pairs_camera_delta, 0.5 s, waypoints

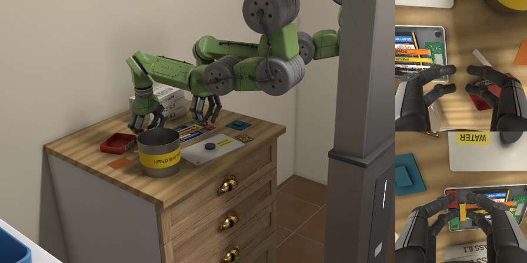R 29 -44 1751, 0 93 37, -76 24 -60, 18, tips 18 -17 146, 18 17 146, -18 17 147, -18 -17 146. L -164 9 1668, 6 87 50, -75 36 -55, 16, tips 18 16 131, 18 -16 130, -18 -16 130, -18 16 130. Base. Camera 1628, -6 -91 -41

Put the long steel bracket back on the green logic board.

R: position x=+0 y=+0 z=+0 grip=+1 thumb thumb_x=+0 thumb_y=+0 thumb_z=+0 index index_x=+0 index_y=+1 index_z=+0 middle middle_x=+0 middle_y=+0 middle_z=+0 ring ring_x=+0 ring_y=+0 ring_z=+0 | L: position x=-16 y=+35 z=-18 rotation rx=-5.2 ry=-30.0 rz=-15.6 grip=-1 thumb thumb_x=+0 thumb_y=+0 thumb_z=+0 index index_x=+0 index_y=+0 index_z=+0 middle middle_x=+0 middle_y=+0 middle_z=+0 ring ring_x=+0 ring_y=+0 ring_z=+0 | base forward=+0 left=+0 turn_left=+0.0
